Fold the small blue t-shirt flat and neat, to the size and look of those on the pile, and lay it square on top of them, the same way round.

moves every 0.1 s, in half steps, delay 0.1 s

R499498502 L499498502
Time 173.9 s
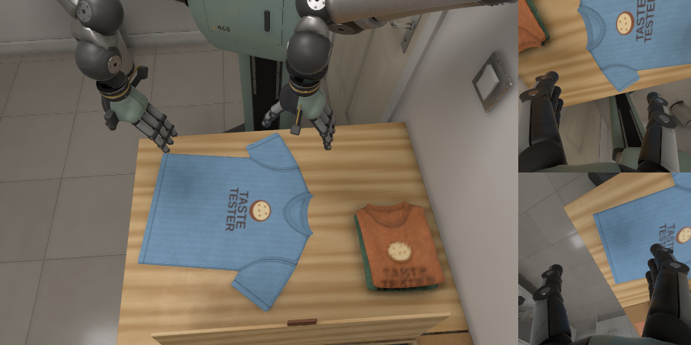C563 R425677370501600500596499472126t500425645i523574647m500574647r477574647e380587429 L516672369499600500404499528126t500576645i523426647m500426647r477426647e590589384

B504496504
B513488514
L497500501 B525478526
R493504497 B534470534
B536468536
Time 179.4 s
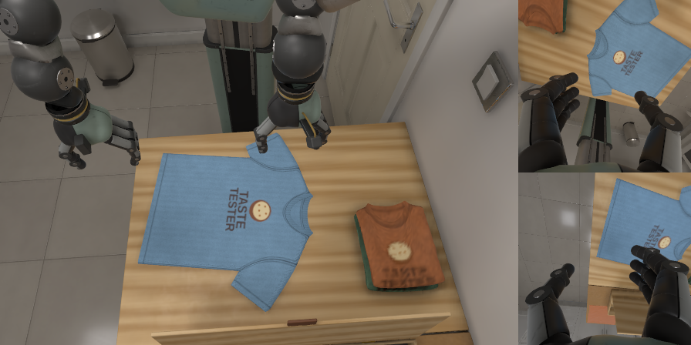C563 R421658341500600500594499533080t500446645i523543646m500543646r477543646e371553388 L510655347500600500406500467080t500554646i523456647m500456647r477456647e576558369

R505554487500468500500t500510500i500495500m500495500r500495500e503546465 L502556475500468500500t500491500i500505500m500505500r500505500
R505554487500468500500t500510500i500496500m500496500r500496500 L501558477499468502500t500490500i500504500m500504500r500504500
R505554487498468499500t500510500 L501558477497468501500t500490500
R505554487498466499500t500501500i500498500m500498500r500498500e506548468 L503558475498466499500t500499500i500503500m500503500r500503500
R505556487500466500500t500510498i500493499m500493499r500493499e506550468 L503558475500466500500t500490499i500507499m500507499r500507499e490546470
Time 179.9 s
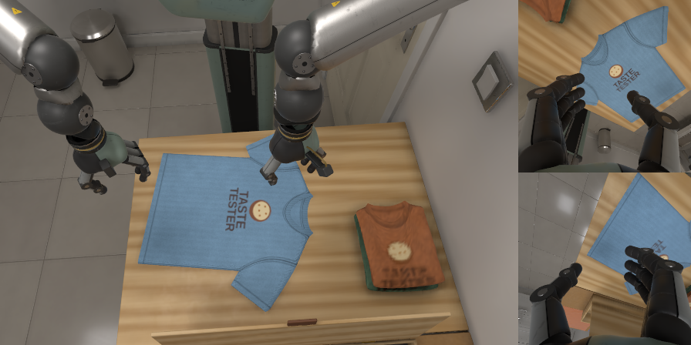C563 R422674336500600500579499561063t500457645i523538647m500538647r477538647e372565379 L511672339500600500421500439062t500542645i523463647m500463647r477463647e574567362

R503556486500466500500t500501500i500499500m500499500r500499500e514542471 L502556475500468500500t500499500i500500499m500500499r500500499e493554474
R506554485497466501500e510548474 L502556475498468499500t500498500i500499500m500499500r500499500
R505552487498468499500t500501500e510550476 L503556475498468499500t500499500
R504554489500468500500e516544476 L503556477498468499500
R503552488500468500500i500501500m500501500r500501500e515544478 L501554477498468499500i500499500m500499500r500499500
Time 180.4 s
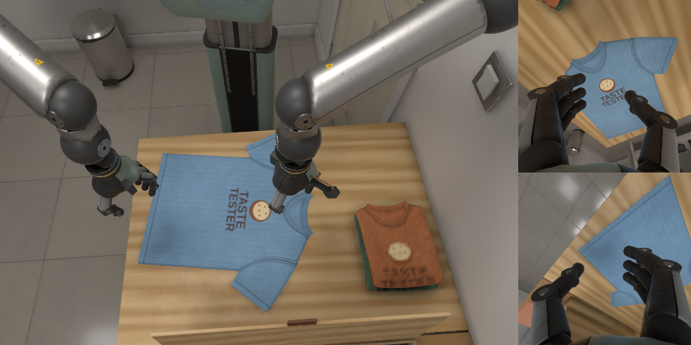C563 R424689332500600501556499583058t500460645i523536647m500536647r477536647e375577372 L512688331500600500443500418058t500540645i523464647m500464647r477464647e571579356

R505550487498470499500e512548481 L501554477500468500500
R505550487498470499500e516542483 L501552477499470502500
R504548489498472499500 L502550479498472499500
R504544489498472499500 L504546480498472499500
R504542491500474500500e516536487 L503544482498474499500
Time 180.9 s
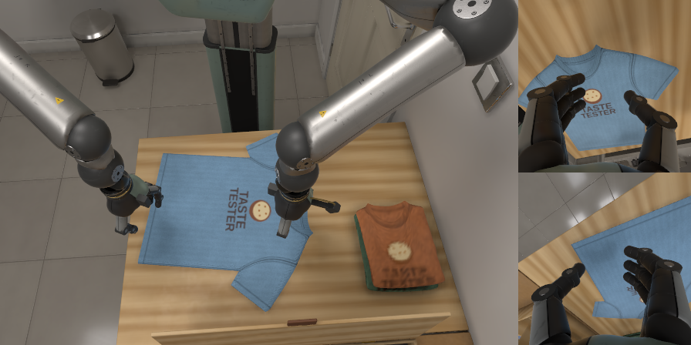C563 R425703328500600500531500595058t500461645i523537646m500537646r477537646e379587368 L512703325500600500469500405058t500539645i523463647m500463647r477463647e567589352

R504540491500476500500e513544488 L501542481500476500500
R504536491500478500500e513538490 L500538483499478502500
R501534492497480501500 L500534485497480501500
R502530494497482501500e509528493 L501530487498482499500
R501524496500484500500e506536496 L500526489500484500500
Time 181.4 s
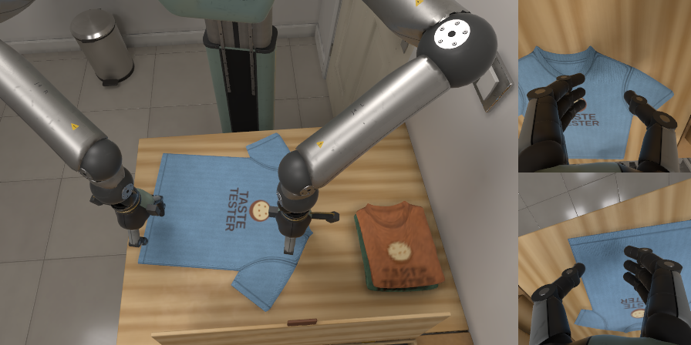C563 R426713325500600500511500599058t500461645i523537646m500537646r477537646e382596366 L513714319500600500489500401058t500539645i523463647m500463647r477463647e564596349

R500514500500490500500 L500514494500490500500
hold
L499496502
R499498502
hold
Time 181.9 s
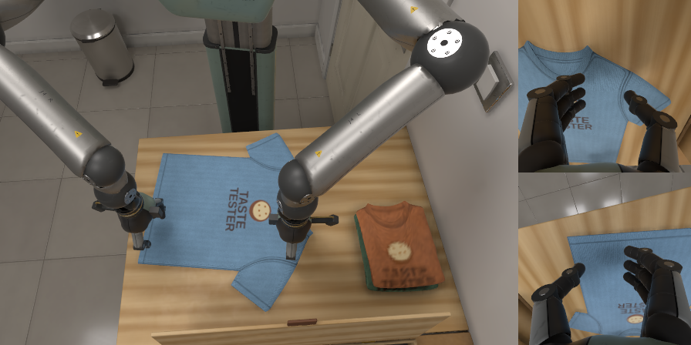C563 R426715324500600500507500600058t500461645i523537646m500537646r477537646e382598366 L513716318500600500493500400058t500539645i523463647m500463647r477463647e564598349

hold
hold
R499498504 L499498504
hold
R499496504 L499496504
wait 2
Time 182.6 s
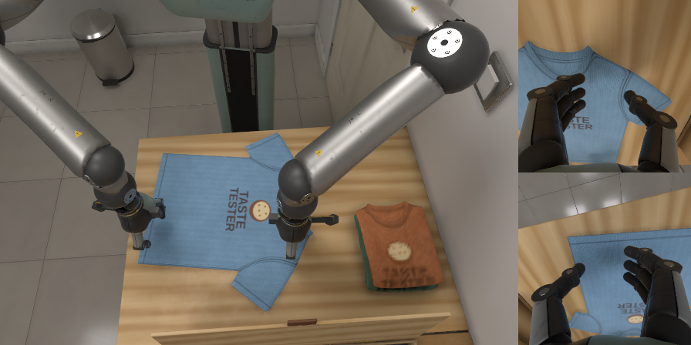C563 R426715325500600500507500600058t500461645i523537646m500537646r477537646e382598366 L513715319500600500493500400058t500539645i523463647m500463647r477463647e564598349

hold
R499516502 L499516502
R499532502 L499532502e491532494
R499536504 L499536502e496544499
R499532502 L499532502
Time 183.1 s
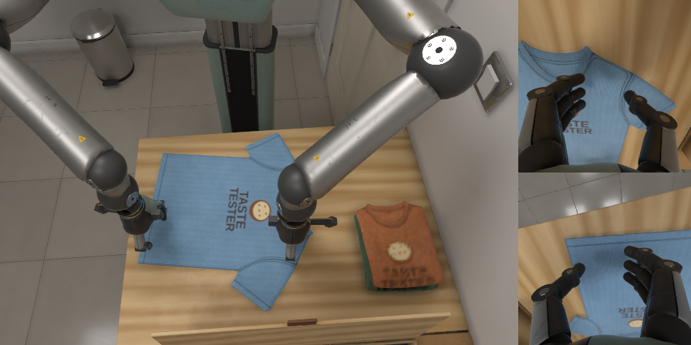C563 R426721325500600500507500600058t500461645i523537646m500537646r477537646e383602365 L513721319500600500493500400058t500539645i523463647m500463647r477463647e564603349

R501526503 L499526502
R500524504 L499522504
R499518504 L499518504
R499514502 L499514502
R499512502 L501510503
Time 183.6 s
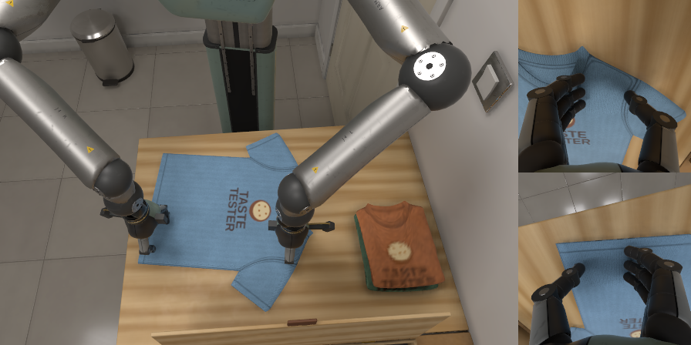C563 R426727325500600500507500600058t500461645i523537646m500537646r477537646e385607365 L513727319500600500493500400058t500539645i523463647m500463647r477463647e562608349

R499508502 L499508502
R499506502 L499506502
hold
L499500502
R499500502
hold
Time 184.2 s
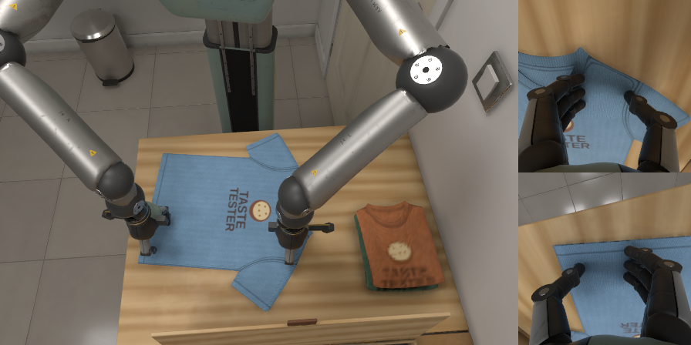C563 R426729324500600500507500600058t500461645i523537646m500537646r477537646e385608365 L513729319500600500493500400058t500539645i523463647m500463647r477463647e562609348

hold
R499502502 L499502502
R499504502 L499506502e499514502
R499506502 L499506502e499520502
R499508502 L499508502e499520502
hold
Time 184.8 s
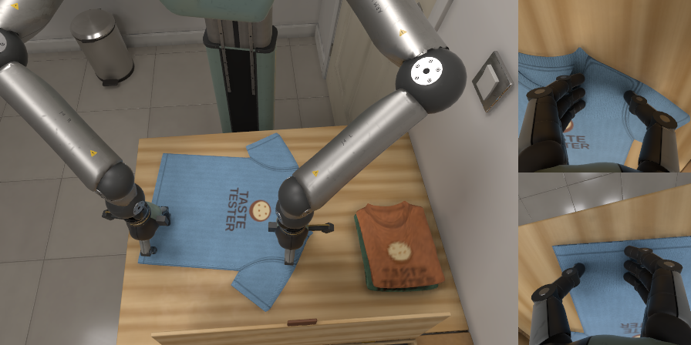C563 R426729324500600500507500600058t500461645i523537646m500537646r477537646e386608365 L513729318500600500493500400058t500539645i523463646m500463646r477463646e562611349

hold
hold
R499506502503500499500t500503500i500497500m500497500r500497500 L499508504502500501500t500497500i500504500m500504500r500504500
Rt500507500i500493500m500493500r500493500 L499506504504500500500t500493500i500507500m500507500r500507500
Rt500510500i500490500m500490500r500490500 Lt500490500i500510500m500510500r500510500
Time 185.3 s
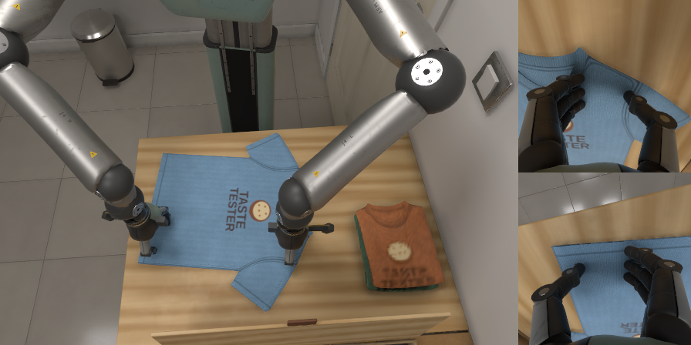C563 R426729324500600501507499600055t500462645i523535646m500535646r477535646e386609364 L512729318500600501493501400055t500538645i523465646m500465646r477465646e562611349

R500506504502500501500t500512500i500488500m500488500r500488500 L500508504t500488500i500512500m500512500r500512500
R498506506t500512500i500490500m500490500r500490500 Lt500491500i500506500m500506500r500506500
Rt500509498i500496499m500496499r500496499 Lt500490498i500505499m500505499r500505499
Rt500519494i500491498m500491498r500491498 Lt500480494i500509498m500509498r500510498
Rt500526490i500486496m500487496r500487496 Lt500473490i500514496m500514496r500514496
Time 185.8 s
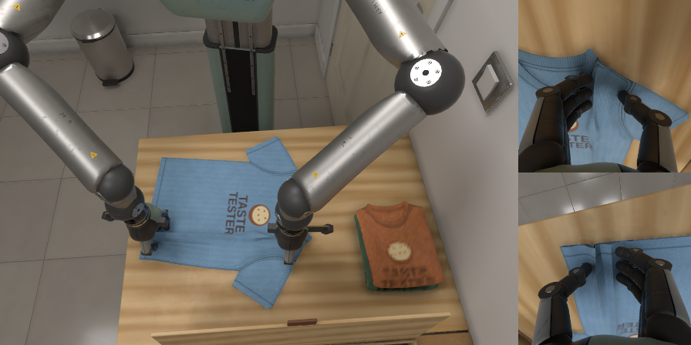C563 R426729324500600502507498600030t500475643i523523646m500524646r477524645e386609364 L512729318500600501493501400032t500525643i523476646m500476646r477475646e562612349

Li500513497m500513497r500513497
Rt500514495m500491498r500491498 Lt500486495i500510498m500510498r500510498
Rt500503501i500496500m500496500r500496500 Lt500497501i500505500m500505500r500505500
Rt500496504i500500502m500498502r500500502 Lt500504505i500501502m500501502r500501502
Rt500494505i500502503m500499502 Lt500506505i500499502r500499502
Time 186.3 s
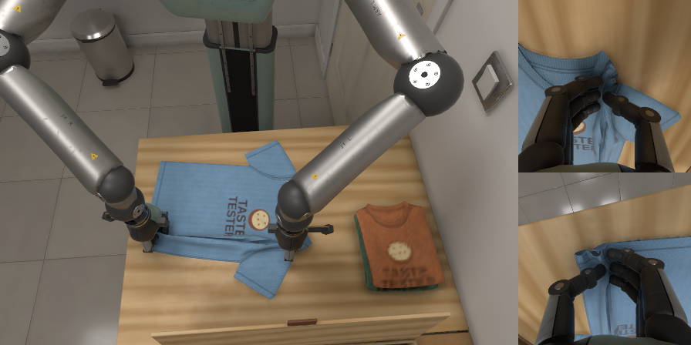C563 R426730325500600502507498600003t500493639i523512644m500514644r477512643e387609364 L512730319500600502493502400002t500507639i523488644m500487644r477488644e562612349

Rt500493504r500502502 Lt500507505i500498502m500500502
Rt500494503m500500501
Rt500495503r500501502 Lr500499501
Rt500496502i500502501m500501501r500502501 Lt500504502i500499501m500499501
Rt500496502r500502501 Lt500504502r500499501
Rr500502501 Lt500505502i500499501
